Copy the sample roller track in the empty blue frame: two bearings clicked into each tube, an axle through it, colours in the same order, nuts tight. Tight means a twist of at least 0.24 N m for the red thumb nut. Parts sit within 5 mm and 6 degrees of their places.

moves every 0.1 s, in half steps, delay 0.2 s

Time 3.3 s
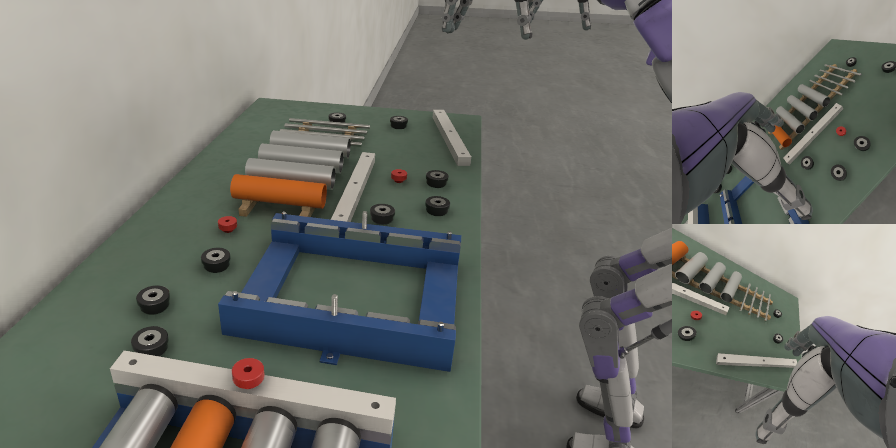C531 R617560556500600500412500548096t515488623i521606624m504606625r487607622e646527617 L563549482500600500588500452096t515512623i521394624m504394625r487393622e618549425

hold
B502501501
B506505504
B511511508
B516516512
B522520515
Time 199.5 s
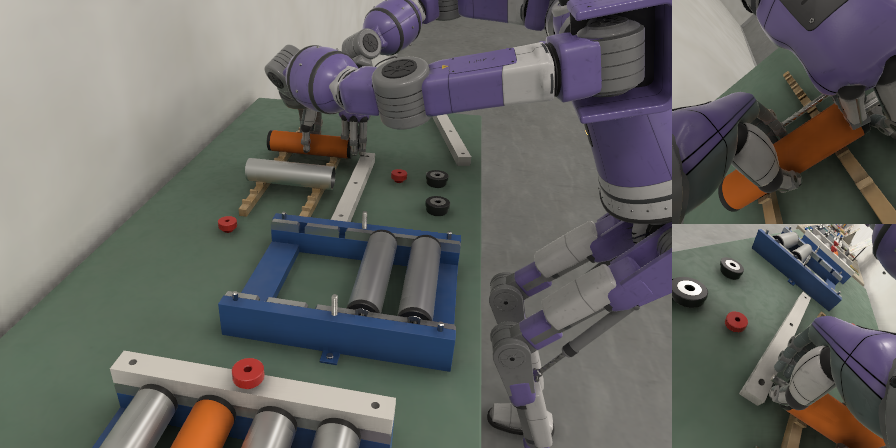C531 R516627544500600500484500401018t515530624i524563625m507563625r490541564e569557616 L488627551499600500477500403042t515483625i521426625m504426625r487426621e531574477

R531500496
R527500502
R524500510
R517500519
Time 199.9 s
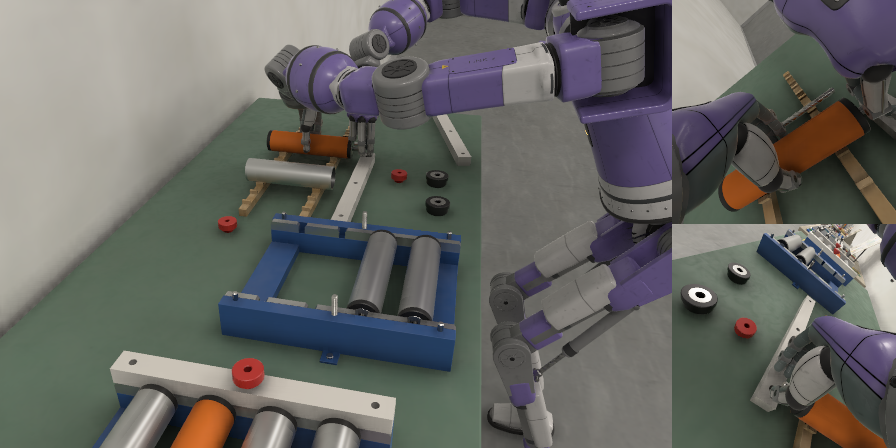C531 R522627544500600500484500401018t515530624i524563625m507563625r490540565e572556618 L488627551499600500477500403042t515483625i521426625m504426625r487426621e531574477

R507500523
R496500517
R488500507
R484500503
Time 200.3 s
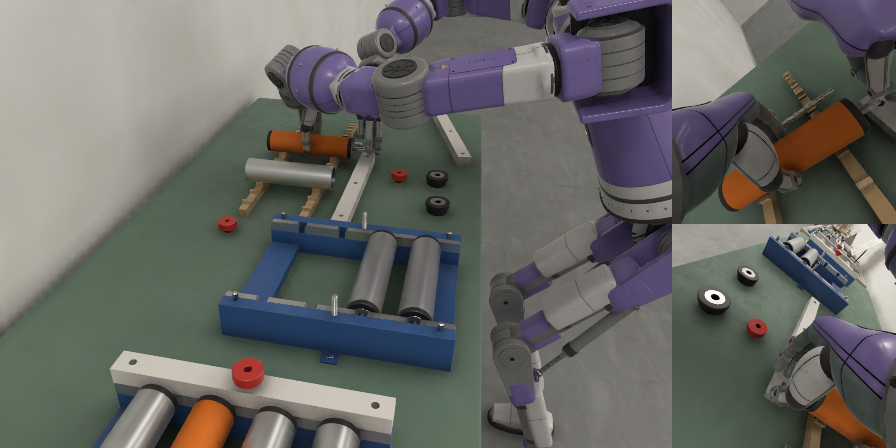C531 R524627547500600500484500401018t515530624i524563625m507563625r490540565e575556621 L488627551499600500477500403042t515483625i521426625m504426625r487426621e531574477

R486500502
R486500504m499500500
R486500504
R488500503
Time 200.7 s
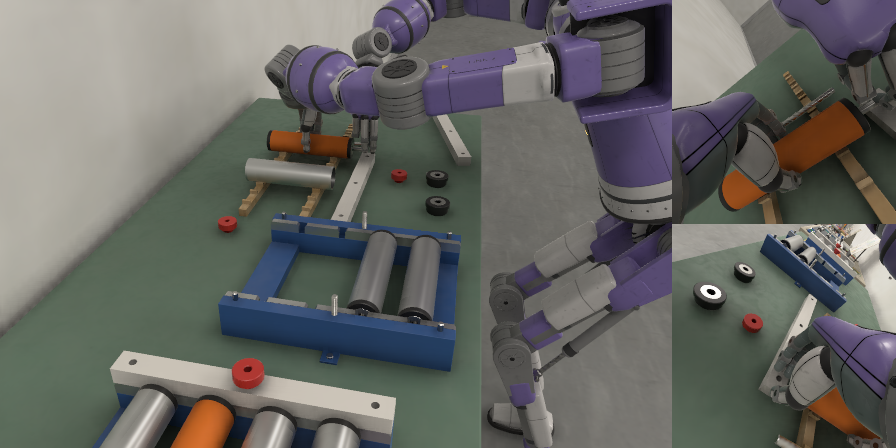C531 R521627548500600500484500401018t515530624i524563625m507563625r490540565e574557620 L488627551499600500477500403042t515483625i521426625m504426625r487426621e531574477

R492500501
hold
R496500500
hold
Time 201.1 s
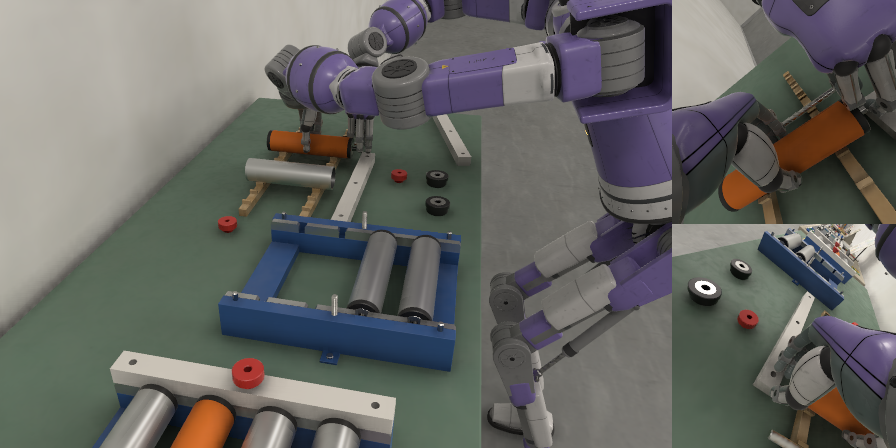C531 R519627549500600500484500401018t515530624i524563625m506563625r490540565e573557619 L488627551499600500477500403042t515483625i521426625m504426625r487426621e531574477

hold
Rm501500500
hold
R503498501
R506498500
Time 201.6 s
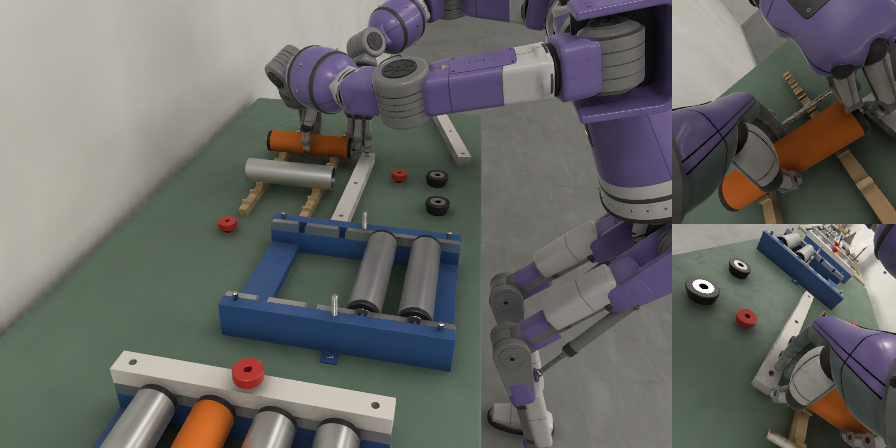C531 R519627549500600500484500401018t515530624i524563625m507563625r490540565e573557619 L488627551499600500477500403042t515483625i521426625m504426625r487426621e531574477

R512496497 L500496500
R516480497 L500478500
R526462494498498501500e514474512 L501456497
R549462482486492504500e530486524 L503432481500494500500
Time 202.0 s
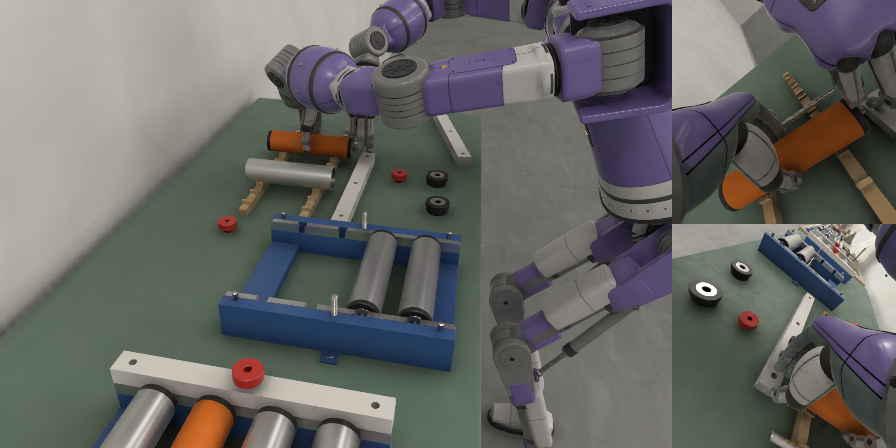C531 R520626548500600500484500401018t515530624i524563625m507563625r490540565e573557619 L488626551500600500477500403042t515483625i521426625m504426625r487426621e531574477

R571472477477486507500 L505422461500488500500
R564486503479490507500 L509440429500480500500
R541492535486498502500 L512466399500470500500e508488371
R497484555503508497500 L515482387500466500500e521492365
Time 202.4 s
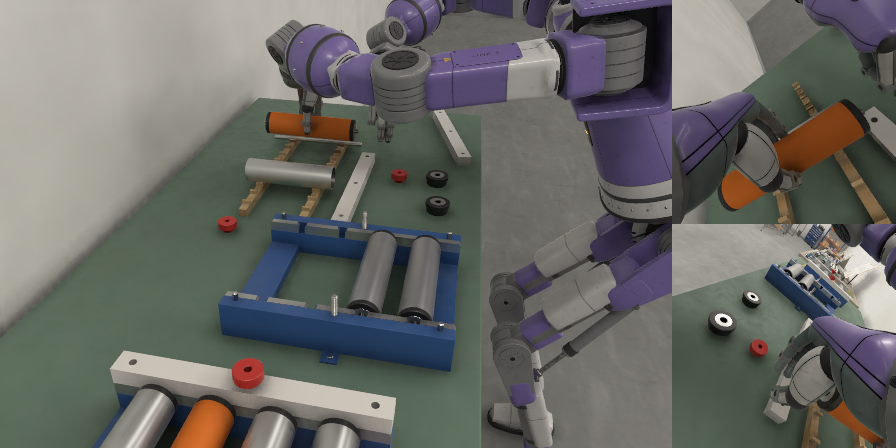C531 R533618546496599487491487401018t515530624i524563625m507563625r490540566e583556627 L489611543499600500486500401042t515482625i521426625m504426625r487426621e530568463

R465472560518514492500 L516486385501464497500e531488374
R457470553523516493500 L514488383501464497500e543488380
R466478538519512494500 L514488383501464497500e551488389
R483488520 L515490385499462498500e558488400
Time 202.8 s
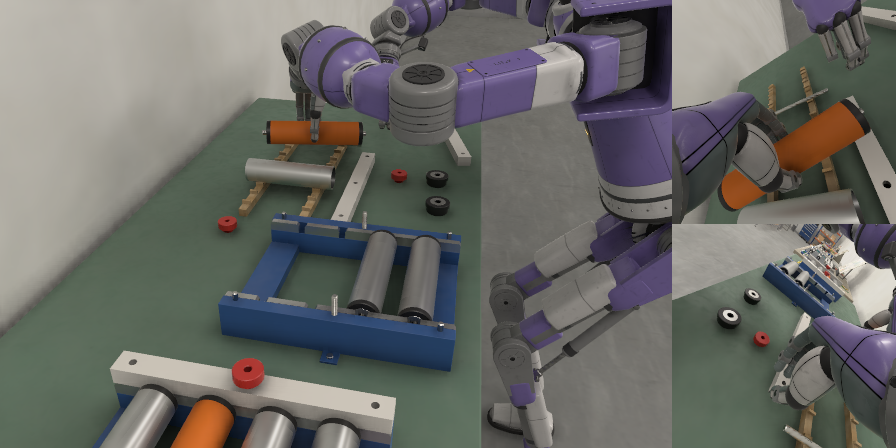C531 R529613558498600495482495402018t515530624i524563625m507563625r490540566e587552629 L492608518499600500512501401042t515482625i521426625m504426625r487426621e536566434

R494496507504502498500 L514490390500462500500e562488411
L512490389500462500500e569488417
L511490387499462498500e572482424
L512492389499460498500
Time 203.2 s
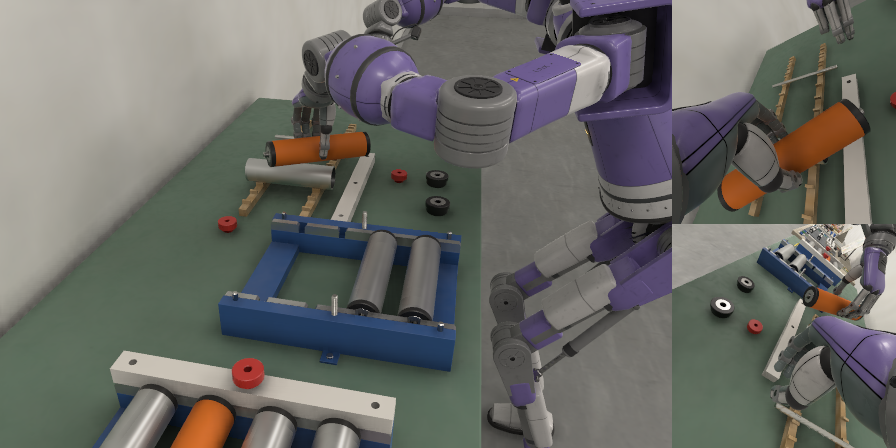C531 R527612561500600500480500402018t515530624i524563625m507563625r490540566e586550628 L495607496499600500538501407042t515482625i521426625m504426625r487426621e547564417

L512494389500460500500
L511496387500460500500
L511496387499456498500
L510498389499456498500t501476494m499506498r501503499
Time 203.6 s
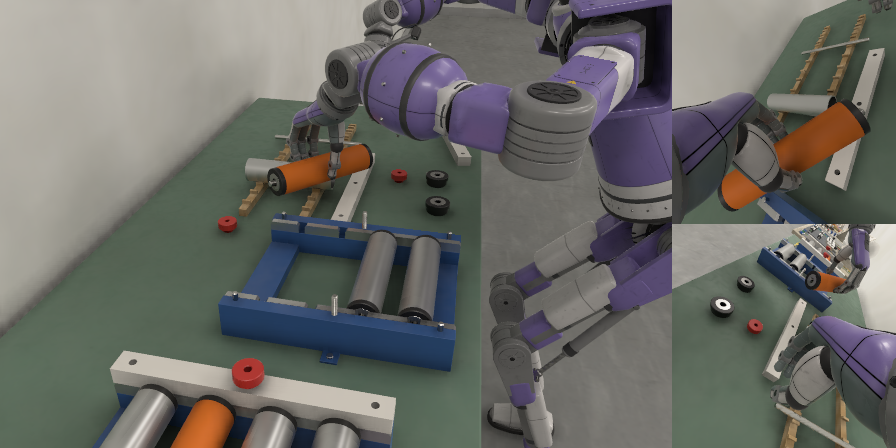C531 R527612561500600500480500402018t515530624i524563625m507563625r490540566e586550628 L498606467499600501567501426042t515482625i521426625m504426625r487426621e568560399

L508500386500454500500
L508502386500454500500
L508504390498454501500
L506514406497460499500
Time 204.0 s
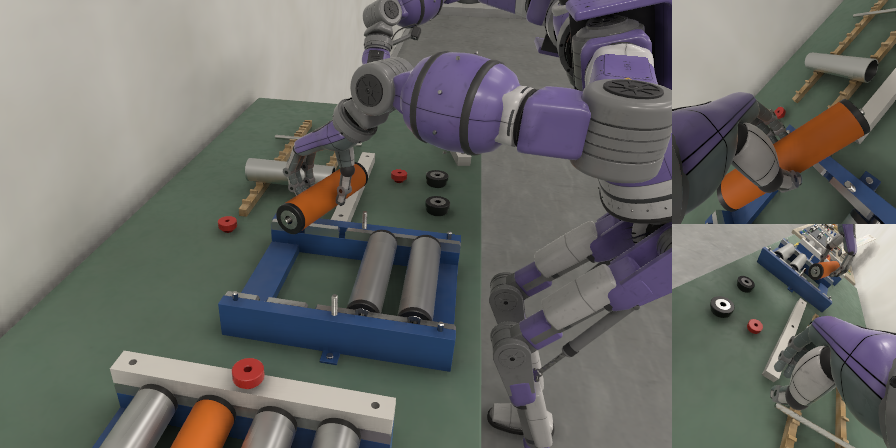C531 R527612561500600500480500402018t515530624i524563625m507563625r490540566e586550628 L500606442499600501588501453042t515482624i521425626m503425625r488426621e585556392

L504526427499468498500
L503538455500480500500
L502540480500490500500
L502526495
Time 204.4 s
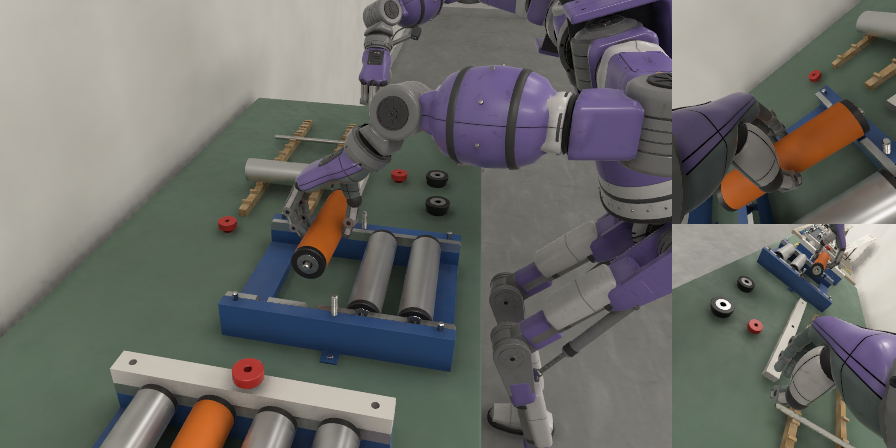C531 R527612561500600500480500402018t515530624i524563625m507563625r490540566e586550628 L500610427500600500597500475042t515482624i521425626m503425625r488426621e591554390

L500506500
hold
hold
hold
L500498500500502500500
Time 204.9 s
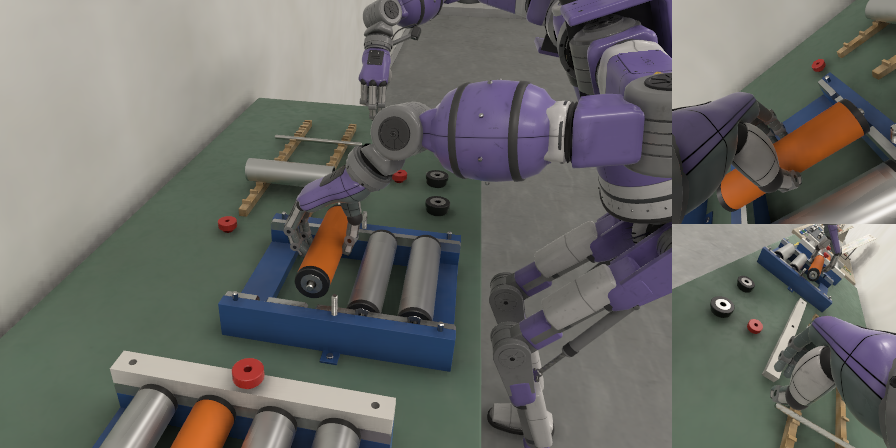C531 R527612561500600500480500402018t515530624i524563625m507563625r490540566e586550628 L501615425500600500597500478042t516482624i521425626m503425625r488426621e592554390

L500500500502502499500
L502500499504502500500
L502500499506502500500
L502502499
L500504500
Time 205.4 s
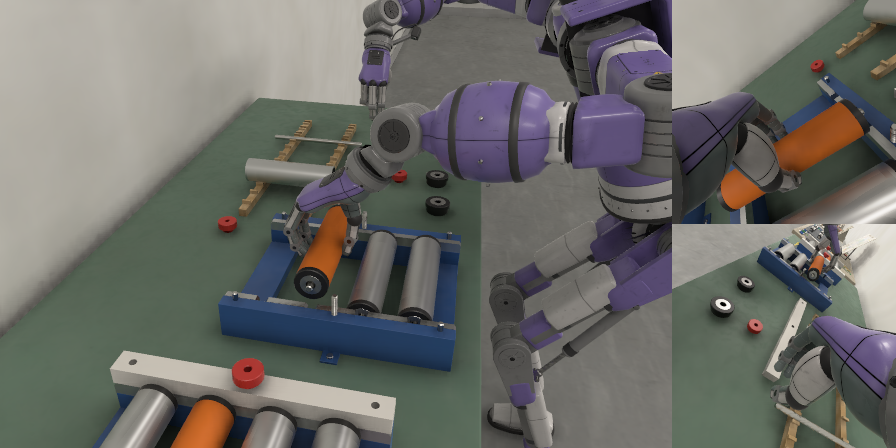C531 R527612561500600500480500402018t515530624i524563625m507563625r490540566e586550628 L501616425500600502597501476042t516482624i521425626m503425625r488426621e592554390

L500506500
L500508500
L500512500
L500514500
